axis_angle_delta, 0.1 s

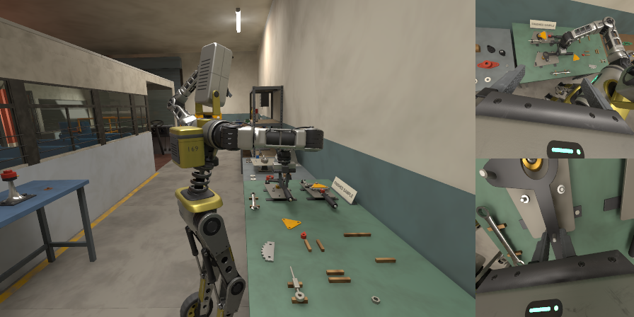R 398 -121 88, 1 0 -100, 86 -50 1, 21. L 257 236 572, 37 -61 -70, -77 -62 14, 110. Base. Camera -369 -999 495, 48 85 -22, 87 -49 -2

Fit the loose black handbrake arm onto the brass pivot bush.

right position: 0.0 1.8 -1.7; rotation: -0.35 0.47 0.81 0.1; gripper: 0.0
left position: 0.0 0.0 0.0
base: 0.0 0.0 0.0
